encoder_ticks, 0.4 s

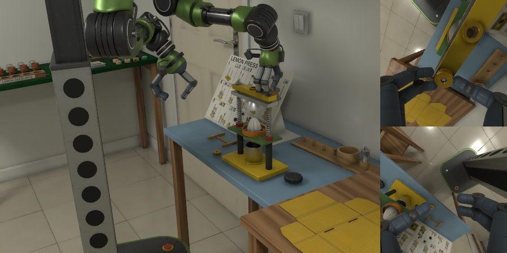R joints -69 -46 134 -40 -92 -86, 182 -161 280, 0 0 -100, -91 43 0, 42, tips 0 -30 130, 12 29 131, -12 29 131. L joints -55 38 50 -35 -91 -84, 467 -238 284, -7 -6 -100, 75 65 -9, 26, tips 0 23 129, 12 -24 131, -12 -16 129. Torso joints 837. Base. Camera -57 -1525 732, 19 91 -37, 97 -23 -7
1261,1528,3575,1592,1003,1071,42,0,-30,130,12,29,131,-12,29,131,1426,2478,2615,1654,1009,1092,26,0,23,129,12,-24,131,-12,-16,129,837,0,0,2048

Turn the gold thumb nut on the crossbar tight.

1267,1528,3576,1593,1007,1067,42,0,-30,130,12,29,131,-12,29,131,1418,2554,2462,1658,905,1351,33,0,25,130,12,-24,131,-12,-25,130,837,0,0,2048
